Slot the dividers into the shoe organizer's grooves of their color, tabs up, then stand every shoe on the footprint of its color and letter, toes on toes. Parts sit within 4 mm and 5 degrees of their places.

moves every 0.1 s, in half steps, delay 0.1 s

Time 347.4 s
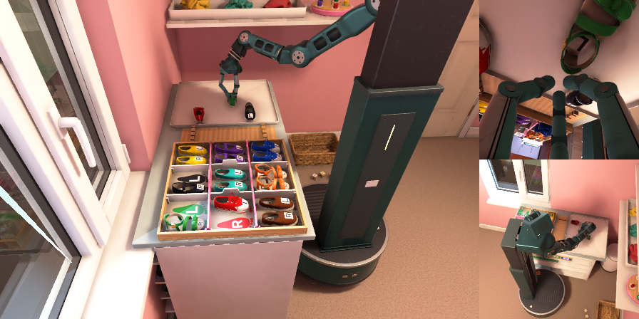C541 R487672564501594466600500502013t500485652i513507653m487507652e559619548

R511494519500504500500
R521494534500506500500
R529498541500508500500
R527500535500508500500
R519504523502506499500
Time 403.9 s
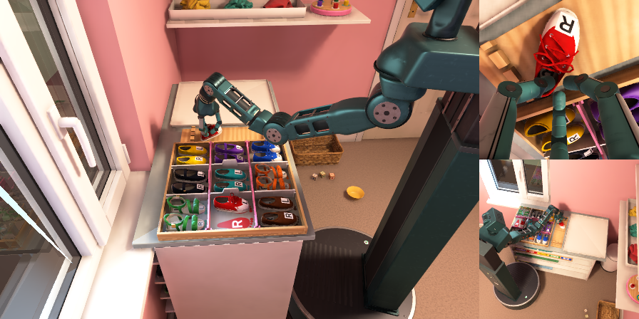C541 R464680501500600500562500422014t500485652i513508652m487508652e529647457

R500506500t500505500m504497500
Rt500505500i496498500m505497500
Rt500499500i496498500m505497500
Ri495497500m506497499
Ri495497500m506497499
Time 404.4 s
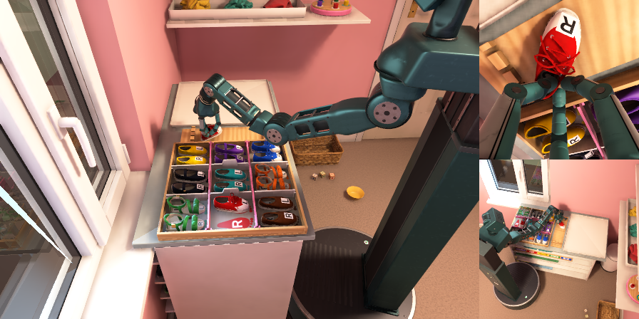C541 R464680501500600500562500421006t500488653i509505653m491505654e529647457

R500498500t500507497i493496496m509495495
R500490500t500519490i480488484m522487483
R498476501t500529482i469482471m532481470
R498462501t500530479i467481467m534480466
R500450500
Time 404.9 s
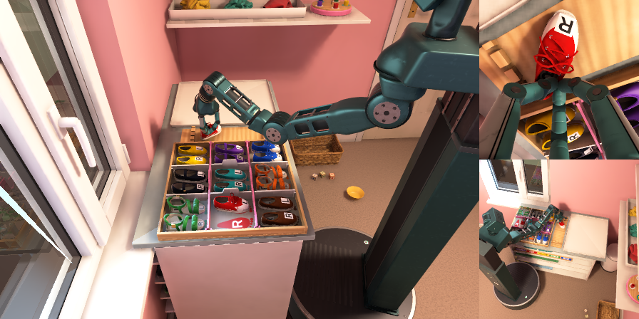C541 R464677501500600500562500422000t500490652i506503652m494503652e528646457

R502446499t500529480i468481469
R500454500
R500470500
R500484500
hold
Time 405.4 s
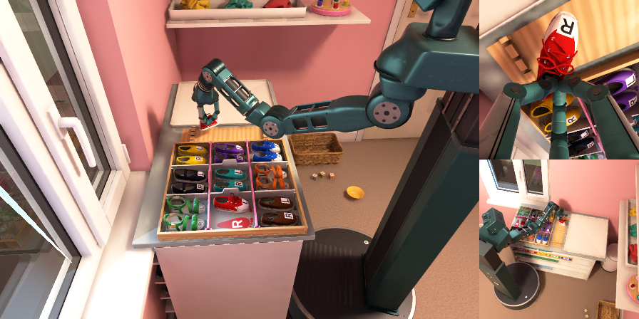C541 R464667501500600500562500421000t500490652i505503651m495503652e526641459

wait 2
R500498500
R500492500e498492501
R500482500e500482500
R500472500e500470500
R500464500e500462500
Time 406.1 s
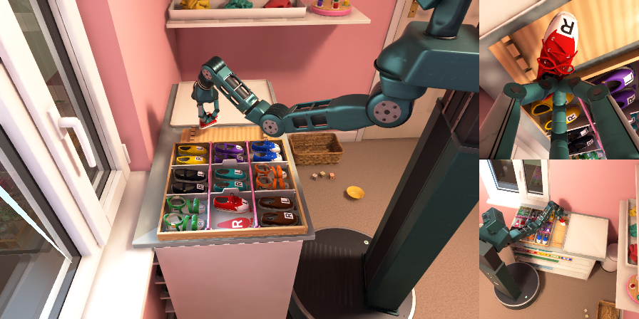C541 R464665501500600500562500422000t500490652i505503651m495503652e526639459

R500456500e500456500
R500448500e498450501
R500440500e497446503
R502444499e497448503
R502450499e498452501
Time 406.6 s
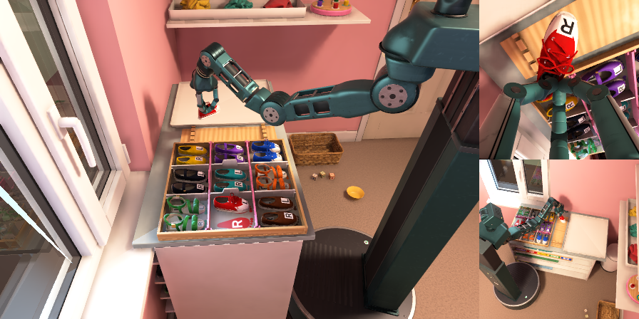C541 R464653501500600500562500422000t500490652i505503651m495503652e525627459

R500452500e500452500
R500452500e498452501
R500456500e500454500
R500458500t500528481m534480466e500456500
R500454500e500454500
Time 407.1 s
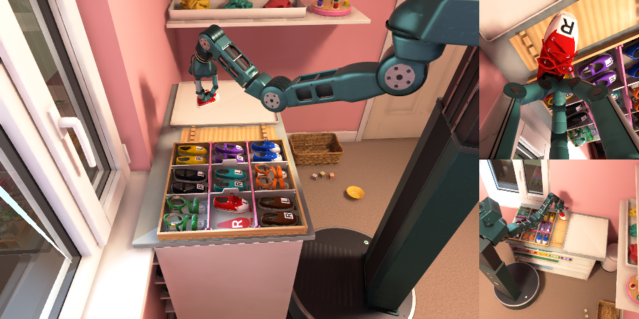C541 R464640501500600500562500422000t500490652i505503651m495503652e525615459

R500452500e498452501
R500452500e498452501
R500456500e500456500
R500456500e500456500
R502456499e500456500
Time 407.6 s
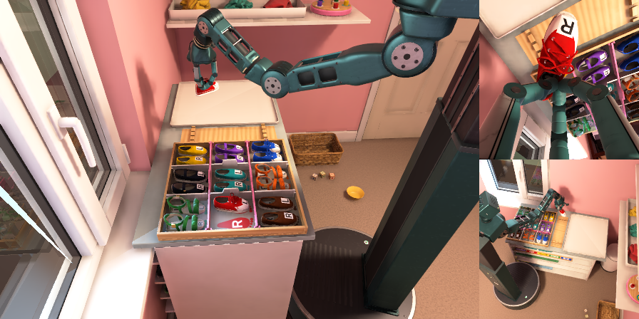C541 R464628501500600500562500422000t500490652i505503651m495503652e525603459

R502454499e500454500
R500452500e500452500
R500452500e498452501
R500454500e498454501
R500456500e500456500
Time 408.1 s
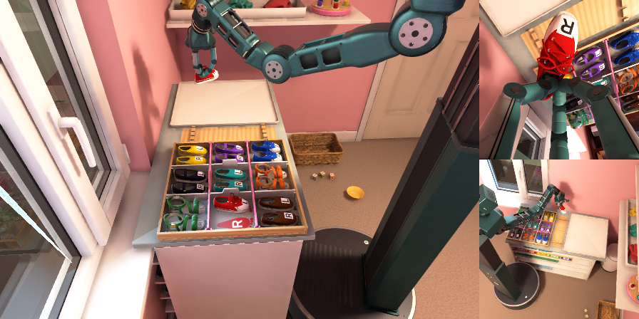C541 R464616501500600500562500422000t500490652i505503651m495503652e525591459

R499454498e500454500
R500454500e500454500
R502456499e500456500
R500464500e502460499
R500474500e502468499
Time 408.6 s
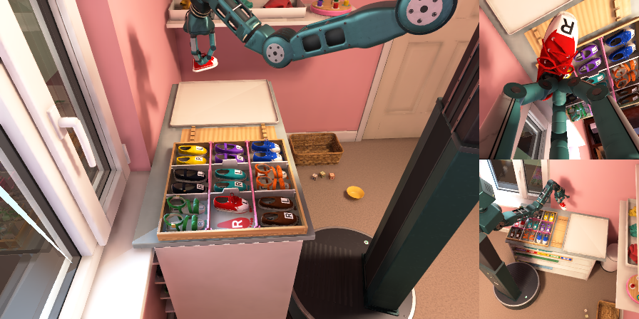C541 R464605501500600500562500422000t500490652i505503651m495503652e525579459

R500484500e502480499
hold
Rt500528482m535480465
hold
hold
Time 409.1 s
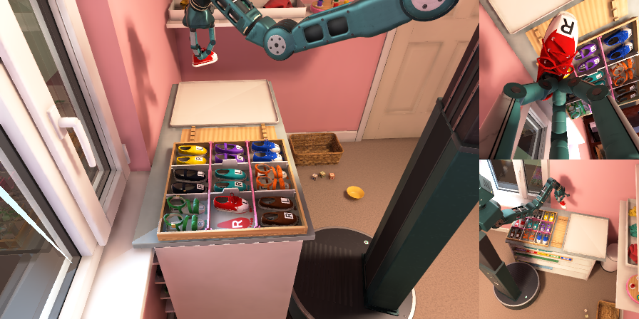C541 R464601501500600500562500421000t500490652i505503651m495503652e526575459

R500498497m534481467
R502500487500502500500
R505504475499504498500
R509516453499510498500
R511530430500514497500
R515544406500518497500
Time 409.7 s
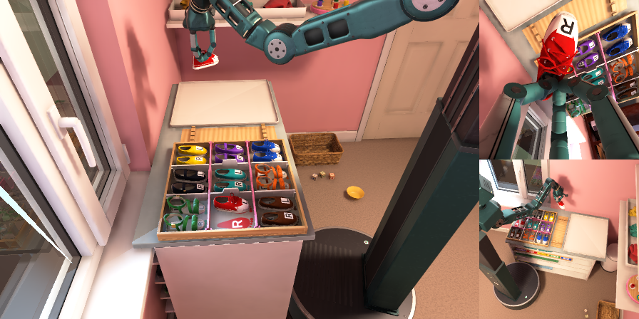C541 R465602496500600499559499419000t500490652i505503651m495503652e526578456

R517552394499520498500
R519558389499522498500
R519560387497522497500
R519560387499522496500
R519562389499522496500
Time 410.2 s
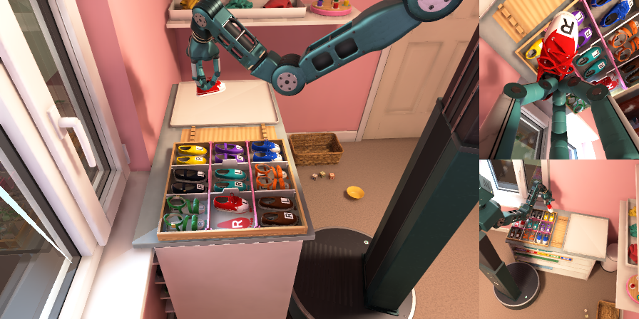C541 R469616469501600499544498410000t500490652i505503651m495503652e530593439

R519562389497524497500
R519562389497524497500
R519562389499522498500
R519564389499522498500
R519564389497522497500
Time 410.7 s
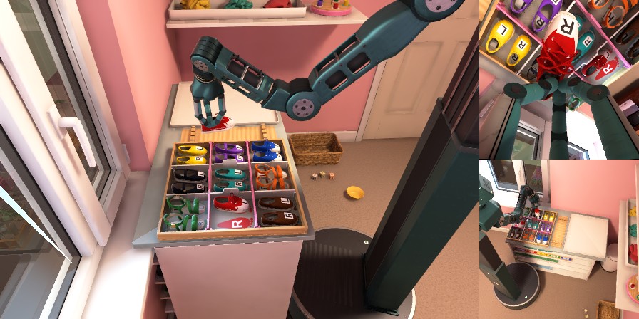C541 R474632440503600497524497403000t500490652i505503651m495503652e537602423

R517564391497522497500
R517566391496522498500
R519568392497522500500
R519566392497522500500
R517564396497520500500
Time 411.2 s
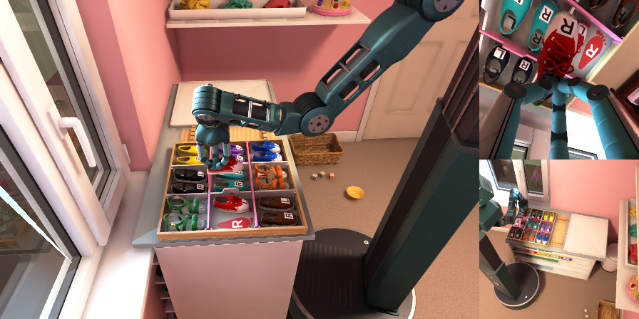C541 R479650411503600495505495400000t500490652i505503651m495503652e542605410

R516558410497518500500
R513552426499516498500
R508536451497510500500
R504524471497506500500
R501510489
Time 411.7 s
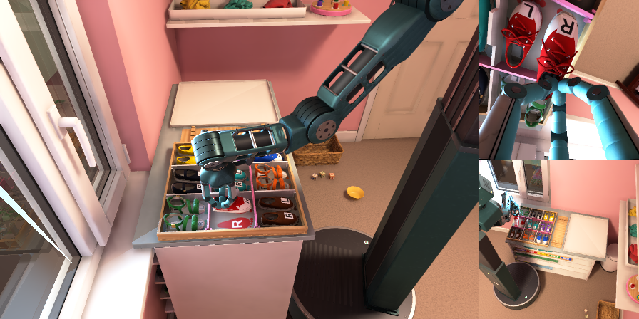C541 R483664390503600493490494401000t500490652i505503651m495503652e541602401

R500502497
hold
hold
R500520500
R500540500500498497500
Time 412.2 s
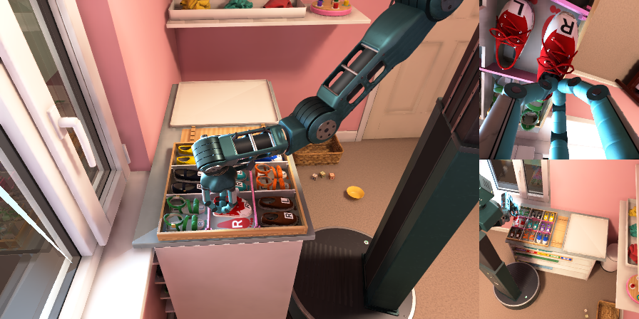C541 R484666388503600492489493401000t500490652i505503651m495503652e541601400

R500548500
R500544500500500500500
R500538500
R500532500
R500520500
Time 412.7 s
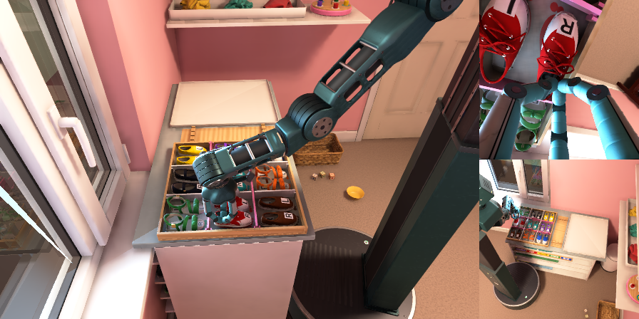C541 R484677388504600493489493401000t500490652i505503651m495503652e538599399

R500512500
R500508500
Rt500521487i474485478m527484477
Rt500508496i490494494m510494494
R499500498t500499500i501500500m499500500
